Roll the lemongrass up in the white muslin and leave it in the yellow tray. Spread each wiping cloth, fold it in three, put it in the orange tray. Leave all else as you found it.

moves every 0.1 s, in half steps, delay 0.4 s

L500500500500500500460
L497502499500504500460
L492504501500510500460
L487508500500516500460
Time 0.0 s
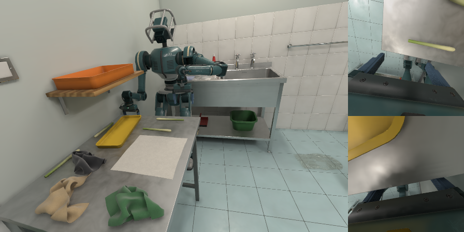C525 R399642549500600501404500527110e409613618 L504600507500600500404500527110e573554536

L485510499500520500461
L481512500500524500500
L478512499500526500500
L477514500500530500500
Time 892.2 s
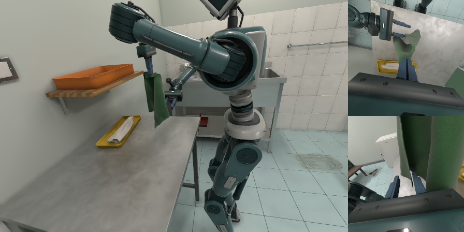C525 R483582447474531408404500527034e538544557 L466536452500600501471501404002e467487376

R500500500500500500492
R500500500500500500494
R500500500500500500496
R500500500500500500497
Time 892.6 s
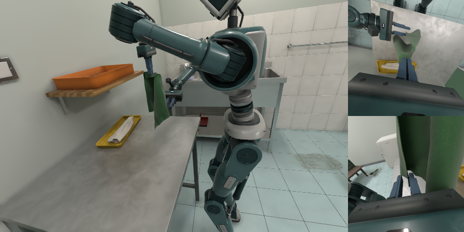C525 R483582447475530408404500526014e538544557 L466536452500600501471501404002e467487376

hold
hold
hold
hold
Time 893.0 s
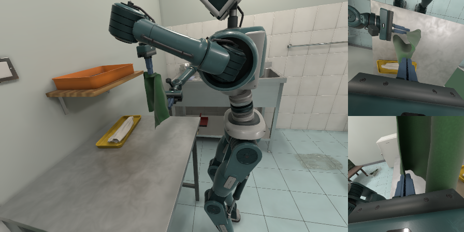C525 R483582447475530408404500527002e538544557 L466536452500600501471501404002e467487376

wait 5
R498496505504502499500 L497500497500496500500
R496492512508502499500 L494498496501492502500
R496490514511502501500 L492498494503488501500
R496490514510502499500 L491498492503486501500
R494490515512502498500 L490498491503484501500
R493488517515502499500 L489498491505484502500
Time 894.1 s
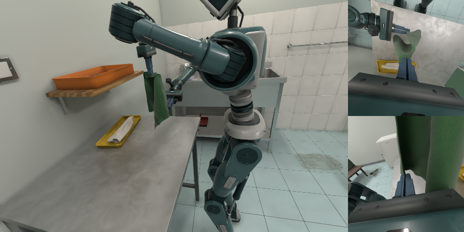C525 R482582447474532409404500527002e537541558 L466536452500600501473501404002e467487376

R492486520515502499500 L489498491505482502500
R490484520516502499500 L488498489504480501500
R491482522518502498500 L486498490503478501500
R491482522519502500500 L484498491503476503500e505492484
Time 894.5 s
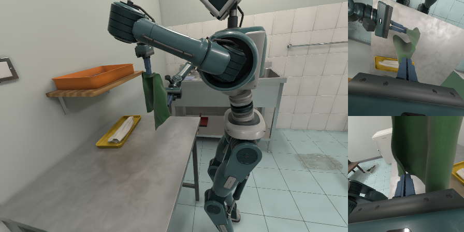C525 R481580451473540412404498529002e535530559 L464535450499600503484503401002e467487373

R489482523519504500500 L484498491506474504500e506492481
R488480525521504499500 L486498490506474504500e506494481
R487480523520504497500 L486502490505476502500e505498484
R487480523520504497500 L486502490505476502500
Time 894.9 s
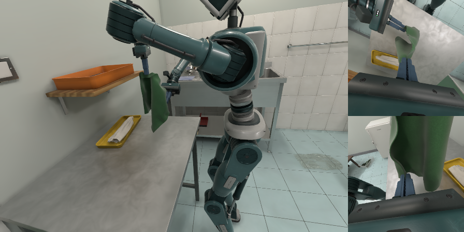C525 R479576456472551419405495530002e532515558 L461535448497600505499505400002e468486370

R489482523521504499500 L486502490505474502500
R489480523523504499500 L487502492505474502500
R487480523523504499500 L487502492505474502500
R487482523521502499500 L487504492505474502500
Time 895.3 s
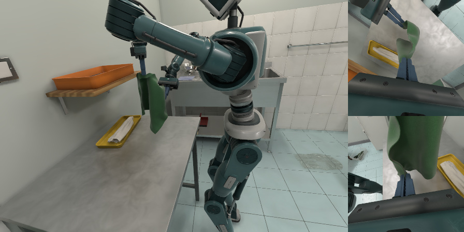C525 R476572461470562428405491531002e531499554 L458535446493599509517510402002e469486366

R487482523521502499500e505466484 L487504492505474502500
R487482523520504497500e504474488 L487506492505474502500
R484482522521504499500e501478485 L485506494505474502500
R486482520521504499500e502482489 L487508494505476502500
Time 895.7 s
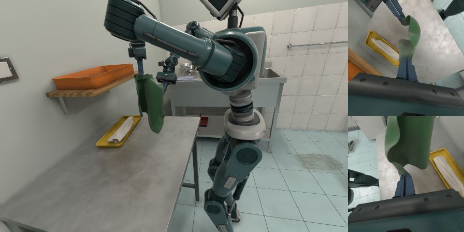C525 R474568466469573440406486532002e532485547 L455535444489599510535514407002e470486363

R486482520521504499500e501486489 L487508494505474502500
R486482520521504499500e499490492 L489510493505474502500
R484480520521504499500e498492494 L490512495505474502500
R484480520521504499500e493494492 L488512496506474504500
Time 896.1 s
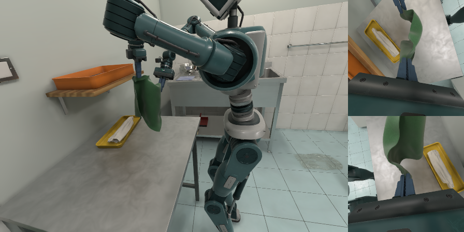C525 R471564471468582453407482532002e533480545 L452537442485598512552518417002e470486361

R483482518521502499500e490496491 L489512498506474504500
R485484518520502497500e489498491 L490512495505474502500
R483482518520504497500e486500490 L490514497505476502500
R483482518521504499500e485498488 L489514499505476502500
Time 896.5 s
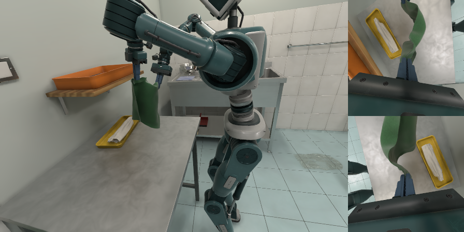C525 R467560476467588467408478531002e532479544 L449539441481597512567522429002e470486360

R484482516521504499500e485490482 L491516499505476502500
R484482514519504500500e487482475 L491516499505476502500
R483484512519504500500 L492514501505478502500
R485486511516502499500 L494514500505480502500
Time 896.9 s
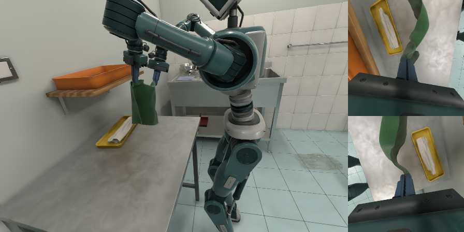C525 R463556480468593481408474530002e529478541 L447542440476596512578526443002e470486359

R487488511515502499500 L494512500505482502500
R488488508513502500500 L496510501504482501500
R489488506513502500500 L496510501503484501500e501494508
R489490506511502501500 L496510501503488501500
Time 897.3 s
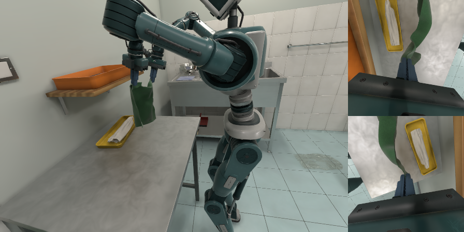C525 R460553482468595496409470528002e527475536 L445545440472595511586530458002e470486360

R492492507508502499500 L496506501503490501500
R494494506506502500500 L498506501502492499500
R496496501504500501500 L498504501500494500500
hold
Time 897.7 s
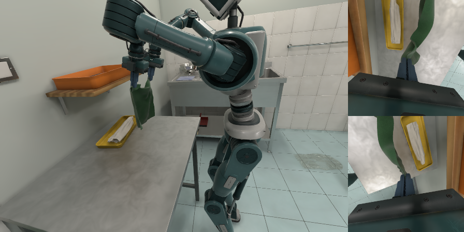C525 R457550484468595505409468526002e525472532 L444548440470595510590532470002e470486361

hold
hold
hold
hold
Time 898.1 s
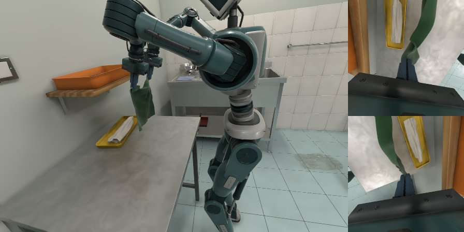C525 R456549485468594509409467526002e524472530 L444549441469595509591532475002e470486362

hold
hold
hold
hold
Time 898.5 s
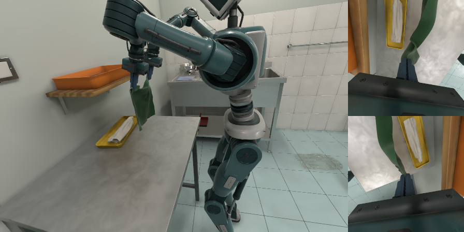C525 R456549485468594509409467526002e524472530 L444549441469595509591532475002e470486362

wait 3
R494502506 L492504503501500502500
R487504511501500502500 L485508505501500504500
R479508513501500504500 L480512509501500504500
R477508514502500506500 L478514510502500506500
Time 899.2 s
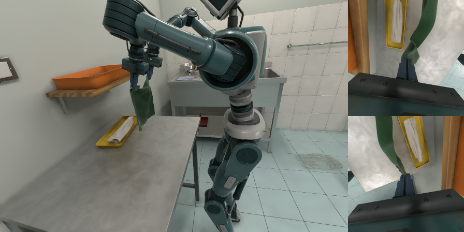C525 R456549485468594509409467526002e524472530 L444549441469595509591532475002e470486362

R475512515 L475518508
R475518515 L473522507
R475526515 L474528509
R477532514499500498500e481534513 L477534508
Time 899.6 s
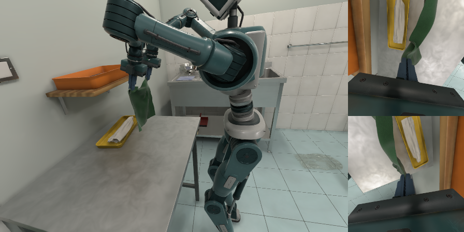C525 R452550488466594510410465525002e523473531 L440551442466594510590535475002e469487363

R485534511 L483536506499500498500
R494536508499500496500 L489538504499500496500e492516513
R506536500499500496500 L503538501499500496500e494510508
R515536495498500494500 L512536498499500496500e495512504
